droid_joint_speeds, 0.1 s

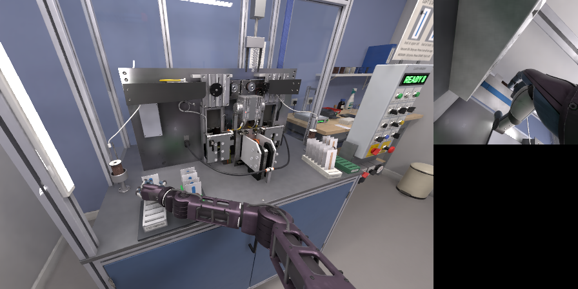R joints 64 24 -75 86 -10 -21 -11, 669 45 97, 100 1 -8, -1 100 0, 36, tips 13 6 94, 13 72 95, 5 36 63, -8 34 56, -18 33 50. Torso joints 623. Base. Head -20 26. Camera 138 -33 496, 85 -31 -44, -34 -94 0

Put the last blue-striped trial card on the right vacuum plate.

[0.03, -0.06, 0.00, -0.13, 0.01, 0.07, 0.00, 0.56, 0.000, 0.000, 0.000, 0.000, 0.000, 0.000, 0.000, 0.000, 0.000, 0.000, 0.000, 0.000, 0.000, 0.000, 0.000, 0.000, 0.000, 0.000, 0.00, 0.00, 0.00]
